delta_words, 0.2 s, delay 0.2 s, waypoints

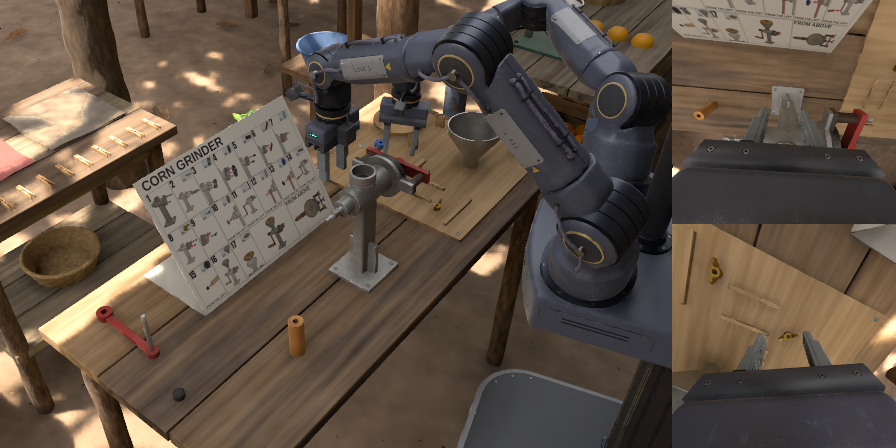R 146 957 1432, -7 99 -10, -98 -5 17, 53. L -11 812 1144, 0 100 0, 62 0 79, 43. Base. Camera 1856, 0 64 77, 100 1 0

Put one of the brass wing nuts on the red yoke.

R left 7 down 24 away 22 tipaway 5 ccw 4 tipright 4 L right 0 tipaway 0 B500500500
